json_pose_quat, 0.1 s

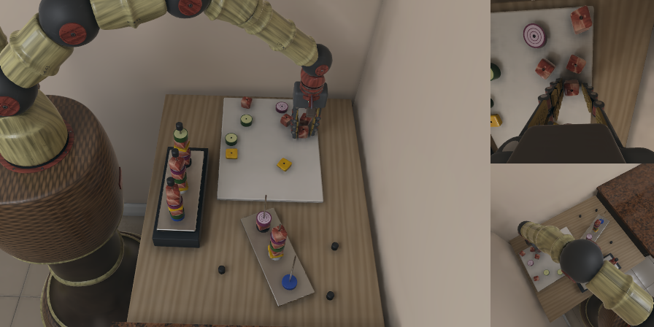R 753 120 39, 0 0 -100, 99 -17 0, 42. Base. Camera 439 -770 1138, 9 58 -81, 99 -13 1
{"arm": {"position": [0.753, 0.120, 0.039], "rotation": [0.001, -0.763, -0.646, -0.001], "gripper": 0.042}, "base": [0.000, 0.000, 0.000]}

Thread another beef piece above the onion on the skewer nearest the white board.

{"arm": {"position": [0.751, 0.120, 0.038], "gripper": 0.027}}
